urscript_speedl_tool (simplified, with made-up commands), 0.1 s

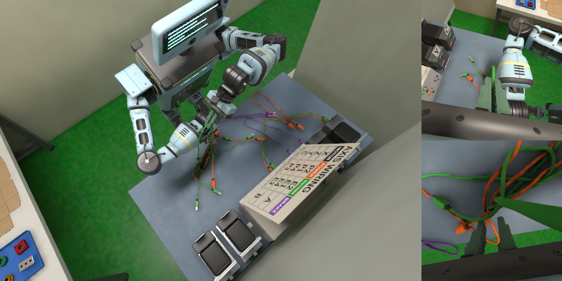R -91 1122 543, -1 100 0, -75 0 -66, 22. L -59 780 446, -49 77 -41, -65 0 76, 4. Base. Camera 1198, -6 90 43, 100 7 0

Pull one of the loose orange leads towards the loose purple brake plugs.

right: speedl(in_tool([-0.034, -0.026, 0.060, -0.01, 0.01, 0.07]), a=5)
right: rq_move(205)
left: speedl(in_tool([0.000, 0.000, 0.000, 0.00, 0.00, 0.00]), a=5)
left: rq_move(255)
set_base([0.000, 0.000, 0.00])
